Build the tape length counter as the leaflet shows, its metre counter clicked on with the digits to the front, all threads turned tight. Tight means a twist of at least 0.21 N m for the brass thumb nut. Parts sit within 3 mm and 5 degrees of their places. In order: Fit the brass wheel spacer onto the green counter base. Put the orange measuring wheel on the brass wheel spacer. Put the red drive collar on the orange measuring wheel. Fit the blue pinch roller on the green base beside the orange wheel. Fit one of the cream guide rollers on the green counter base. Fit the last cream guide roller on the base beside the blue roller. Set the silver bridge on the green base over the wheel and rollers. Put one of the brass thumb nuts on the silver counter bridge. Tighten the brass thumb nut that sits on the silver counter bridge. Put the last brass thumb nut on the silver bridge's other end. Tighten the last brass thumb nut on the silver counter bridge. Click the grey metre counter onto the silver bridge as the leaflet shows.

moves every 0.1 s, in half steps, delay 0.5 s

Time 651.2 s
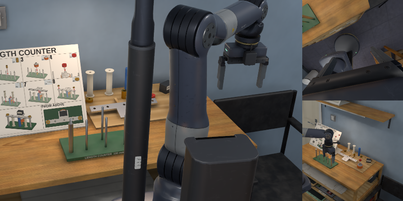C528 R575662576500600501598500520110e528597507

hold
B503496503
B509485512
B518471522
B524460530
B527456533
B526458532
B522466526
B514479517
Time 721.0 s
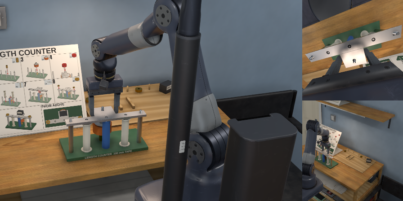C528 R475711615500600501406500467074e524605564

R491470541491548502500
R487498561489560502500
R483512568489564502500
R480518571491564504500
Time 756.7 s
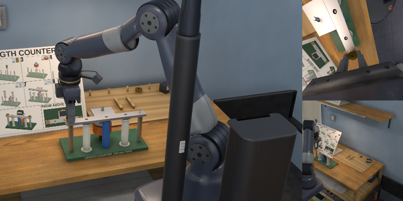C528 R450708598499600500518500402028e513608560

R502498500500500500510
hold
hold
hold
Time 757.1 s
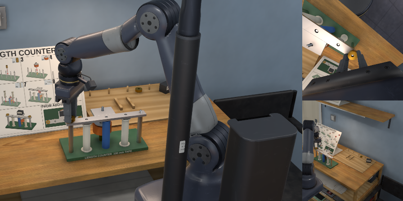C528 R450708598499600500469500405028e513608560

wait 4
R502498498500494500500
R502498498500460500500
R502498500500418500500
R504498501500396500500
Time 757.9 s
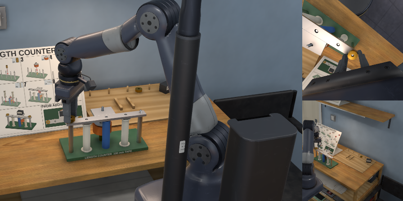C528 R449707598499600500468500405038e513608560

R504498499500392500500
R502498498500392500500
R502500500500390500500
R502500500500392500500
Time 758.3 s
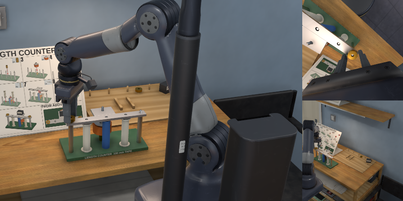C528 R449707598499600500480500402038e513608560

R502498498500392500500
R502498498500392500500
R504498501500390500500
R504498501500392500500
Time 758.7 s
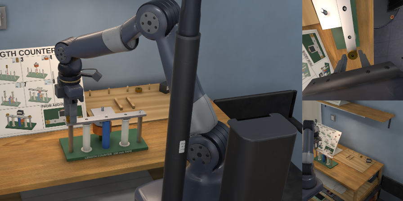C528 R449707598500600500555501416038e513608560

R502498500500394500500
R502500498500392500500
R502500498500392500500
R502498500500392500500
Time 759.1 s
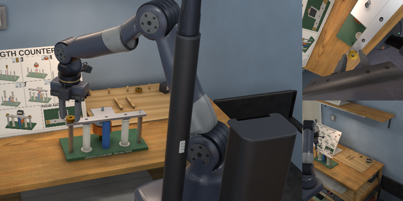C528 R449707598500600501598501481038e513608560

R502498500500392500500
R502498500500392500500
R502498498500390500500
R502498498500392500500
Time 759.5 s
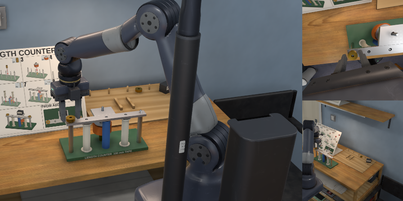C528 R449707598499600501581500558038e513608560

R502498498500392500500
R502498500500392500500
R504500501500392500500
R504500501500392500500
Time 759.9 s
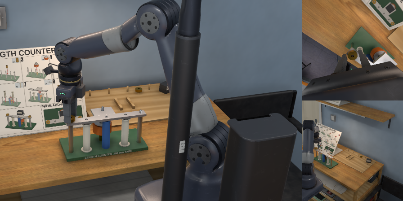C528 R449707598499600500514500599038e513608560

R502498500500392500500
R502498500500394500500
R502498498500398500500
R502498498500434500500
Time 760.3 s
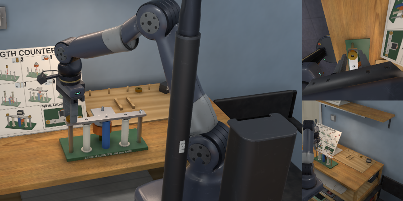C528 R449707598499600500438499579038e513608560

R502498498500474500500
hold
R504500501500500500462
hold
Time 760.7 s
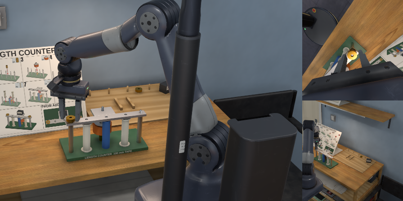C528 R449707598500600500400500510038e513608560

hold
hold
R502498498500504502500
R502498498500538500500
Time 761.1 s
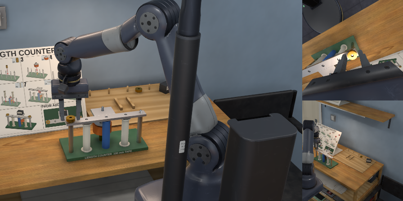C528 R449707598500600500402500480038e513608560

R502498498500578500500
R502498498500598500500
R502498498500600500500
R500498498502600500500
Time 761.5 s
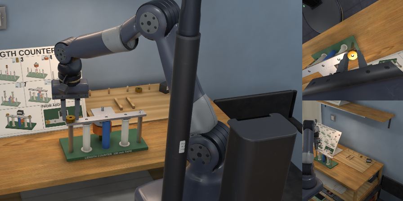C528 R450707598500600500402500480028e513608560

R500498500502600500500
R500498500500602500500
R500498500500602502500
R500498500500602502500
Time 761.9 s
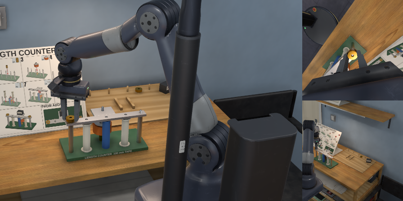C528 R450708598500600500404500527028e513608560

R500498500500602500500
R500498500500602500500
R500498500502602500500
R500498500502600500500
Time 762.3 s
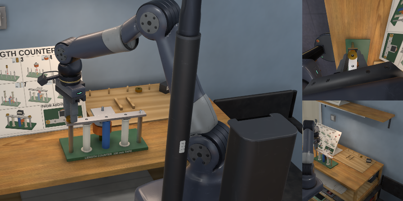C528 R450708598500600500448500585028e513608560

R500498502502602500500
R500498502502602500500
R500496502502602500500
R500496502502602500500
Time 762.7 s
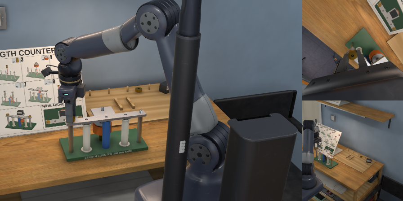C528 R450708598500600500521500598028e513608560

R502496502502600500500
R502496502502600500500
R502496502502596500500
R502496502502566500500
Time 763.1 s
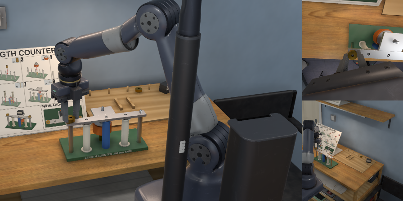C528 R450708598500600500582500557028e513608560

hold
R502496500500508500500
hold
R502496500500504500511
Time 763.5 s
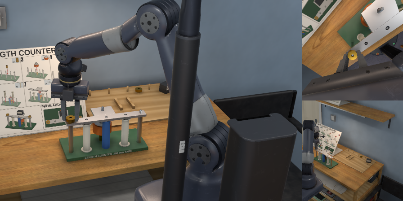C528 R450708598499600500599501486028e513608560

hold
hold
hold
R502496498
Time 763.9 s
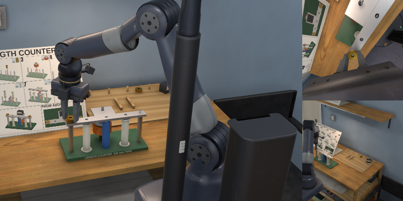C528 R450708598499600500592501460028e513608560

R502472500500498500500
R505444505502496500506
R521452537506486499500
R537480574511476498500
